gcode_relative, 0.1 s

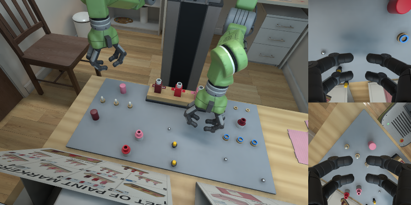R 427 -269 915, 1 0 -100, -71 70 0, 21, tips 19 -18 130, 18 19 130, -18 18 130, -18 -18 130. L 540 97 818, 16 -3 -99, 17 99 0, 20, tips 19 18 130, 18 -18 131, -18 -19 131, -18 18 131. Base. Camera 913 -11 1326, -65 -11 -76, -21 98 4

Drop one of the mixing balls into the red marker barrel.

T1 G91 G1 X0.0 Y0.0 Z0.0 A0.0 B0.0 C0.0 S20.7
T2 G91 G1 X16.5 Y19.5 Z-4.8 A0.1 B-0.8 C3.5 S20.7
